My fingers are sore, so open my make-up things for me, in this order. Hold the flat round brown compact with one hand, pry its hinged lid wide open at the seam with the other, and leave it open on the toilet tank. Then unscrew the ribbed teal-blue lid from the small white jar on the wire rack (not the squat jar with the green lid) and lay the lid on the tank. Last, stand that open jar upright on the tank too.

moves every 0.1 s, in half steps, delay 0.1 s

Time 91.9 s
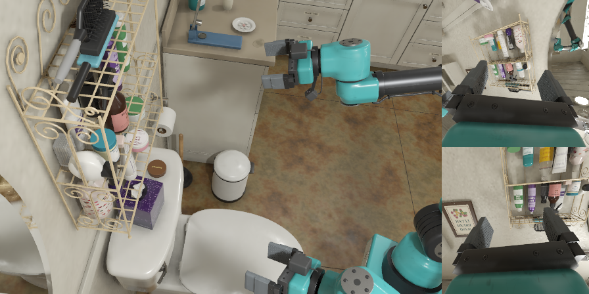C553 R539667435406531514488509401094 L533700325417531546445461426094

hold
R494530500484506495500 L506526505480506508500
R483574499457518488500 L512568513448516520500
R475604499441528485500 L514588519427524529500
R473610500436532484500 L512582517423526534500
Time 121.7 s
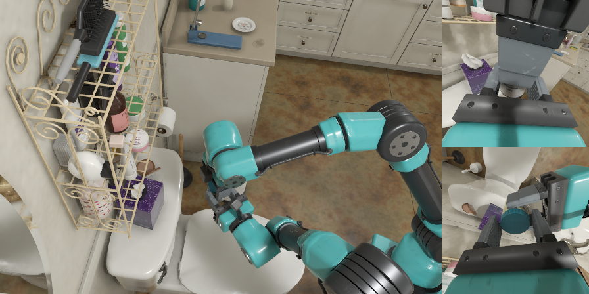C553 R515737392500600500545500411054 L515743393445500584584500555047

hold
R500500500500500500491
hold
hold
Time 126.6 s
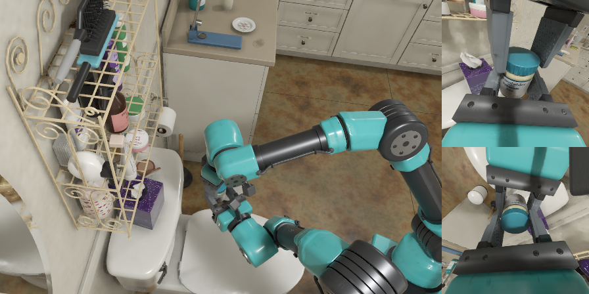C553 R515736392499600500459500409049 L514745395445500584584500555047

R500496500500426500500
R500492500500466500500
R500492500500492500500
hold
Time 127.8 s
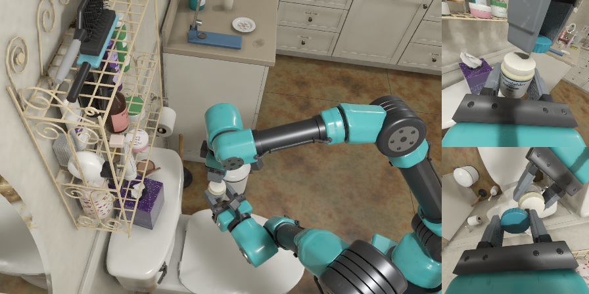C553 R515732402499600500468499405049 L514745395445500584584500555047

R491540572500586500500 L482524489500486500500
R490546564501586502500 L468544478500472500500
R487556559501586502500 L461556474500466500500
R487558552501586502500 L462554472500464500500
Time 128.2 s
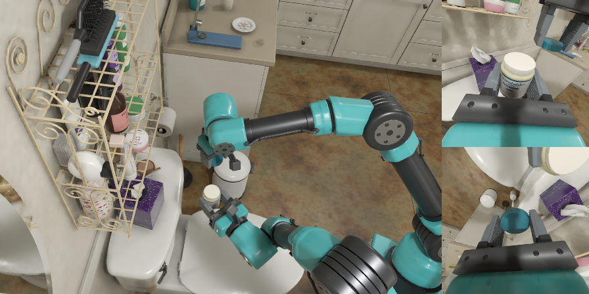C553 R513743419498600500413499451049 L508753391433500574574500567047

R482568550501588502500 L460558471500464500500
R480568544501586502500 L460556471500464500500
R476574539500584500500 L460556472500466500500
R474580537501586502500 L462556472500464500500
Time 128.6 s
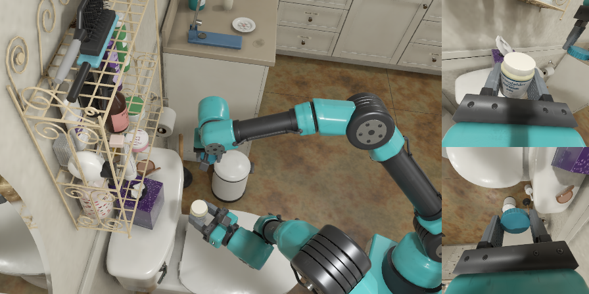C553 R508758429499600501401499515049 L499765385416500554554500584047

R471586534501584502500 L463556469500464500500
R468586531499584502500 L464554471500466500500
R462588526499580502500 L464554471500466500500
R458590526499578502500 L463556469500464500500
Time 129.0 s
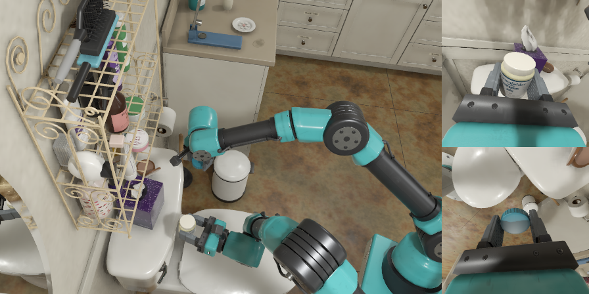C553 R501777436499600502430498571049 L491778378405500530530500595047

R456588520501570502500 L464556471500466500500
R449588518501566502500 L461556474500468500500
R443584513499560502500 L456552480500474500500
R442578509499552502500 L454546487500482500500
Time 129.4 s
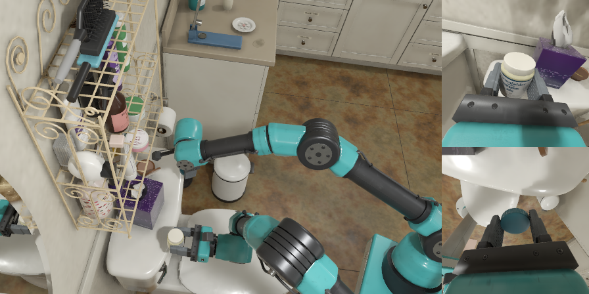C553 R490796440499600501473498596049 L482790373400500507507500600047

R449560505499536502500 L459534496500490500500
R458540498499520502500 L466524500
R463530495498512501500 L471518502
R474526496498508501500 L478514503
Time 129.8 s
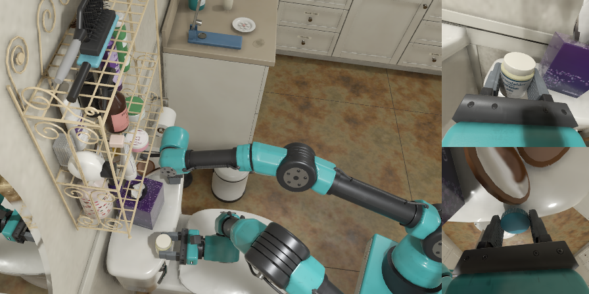C553 R480806440498600500493500600049 L474796373400500503503500600047

hold
R498500501
R499500498500500500500 L500500500
hold
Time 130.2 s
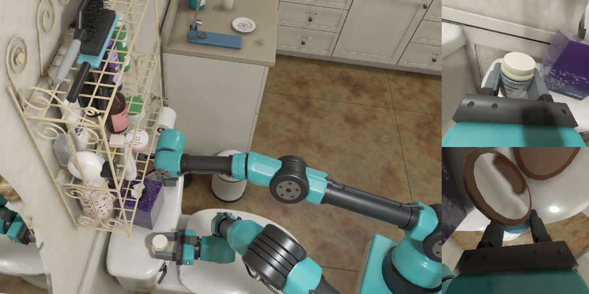C553 R479808440498600500495500600049 L473797373400500503503500600047

R500500500
R501504502
R500508500
R500510500
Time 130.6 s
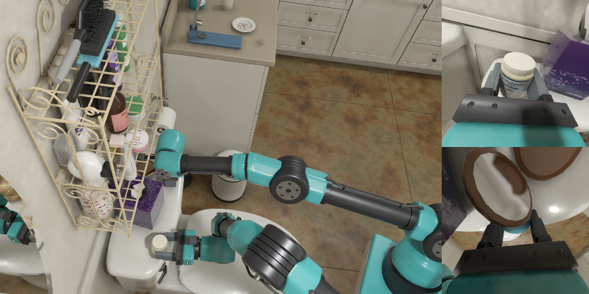C553 R479809440498600500495500600049 L473797373400500503503500600047

R500510500
R500510500
R500510500
R500500500
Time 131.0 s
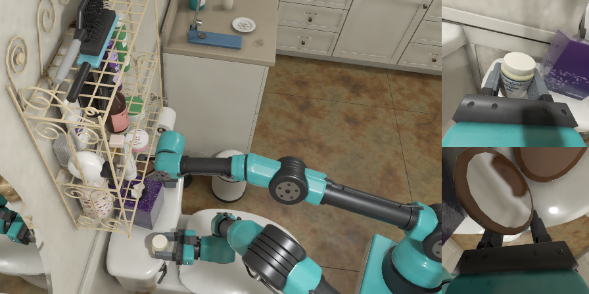C553 R479810440498600500495500600049 L473797373400500503503500600047

hold
hold
hold
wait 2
R500500500500500500515
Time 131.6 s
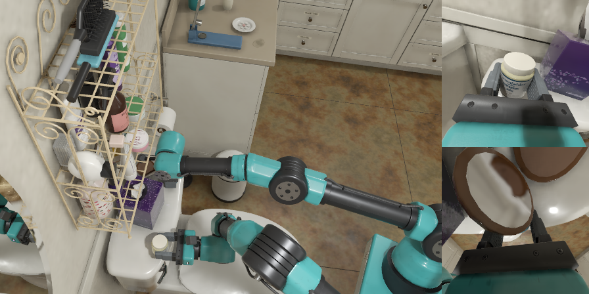C553 R479811440498600500495500600049 L473797373400500503503500600047

hold
hold
hold
R500498500 L498500501
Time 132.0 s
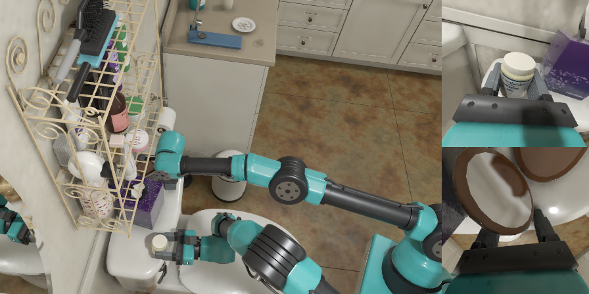C553 R479811440498600500495500600064 L473797373400500503503500600047

R502486499 L490506501
R506472500500500500510 L482510501
R517474501501500504500 L482510501
R528484504500500506500 L486506502
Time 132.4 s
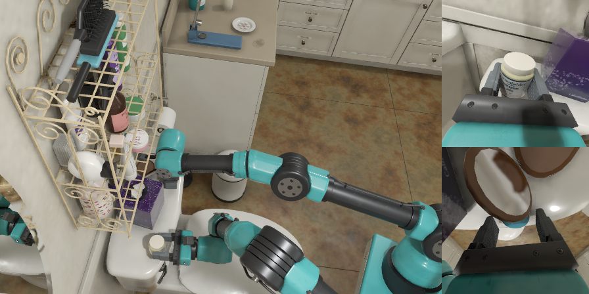C553 R480807440497600500495500600074 L470798373400500503503500600047

R535488506500500506500 L490504501
R537490505500500508500 L492504500
R537490503500500508500 L492504500
R545488505501500510510 L492508500
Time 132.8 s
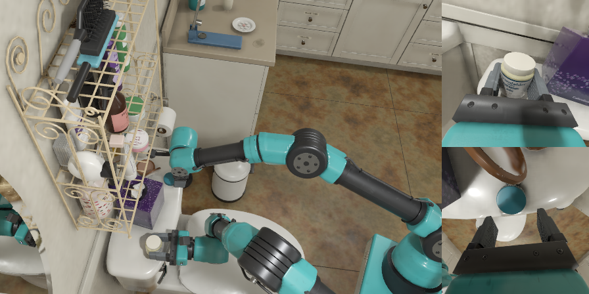C553 R488804441491600501495499600074 L468799374400500503503500600047

R561486508502500512500 L492514500
R577480512501500516516 L496516499
R585480512501500518500 L498510499
R589478510501500518500 L500502500
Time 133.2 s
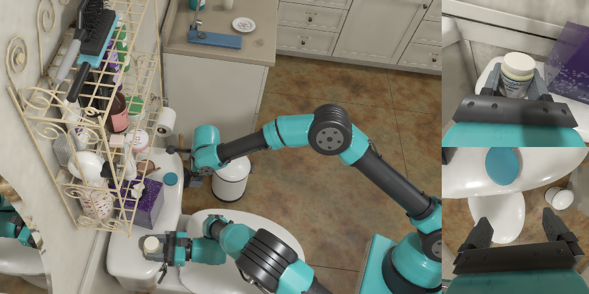C553 R502801443481598502495497600094 L467802373400500503503500600047

R557488503499500511500
R521496502499500504500
R502502499
hold
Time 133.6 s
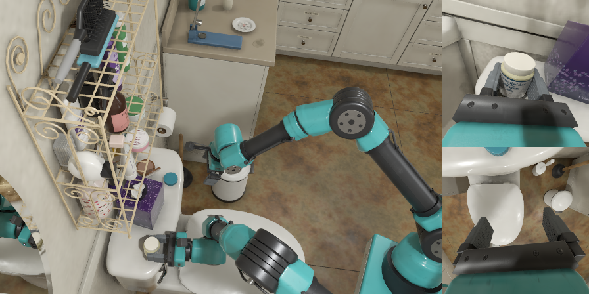C553 R512799444473596503496496600094 L467802373400500503503500600047

L500500500
L500504500
L500508500
L498510501
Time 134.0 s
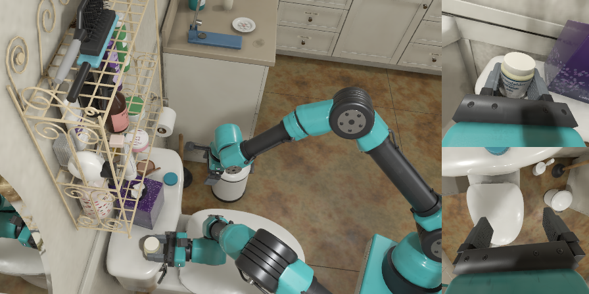C553 R512799444474596503496496600094 L467803373400500503503500600047

L500508500
L500508500
L500508500
L500500500
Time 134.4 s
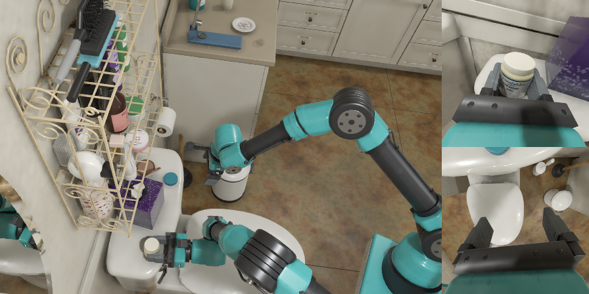C553 R512799444474596503496496600094 L467804374400500503503500600047

hold
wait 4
L500500500500500500519
hold
hold
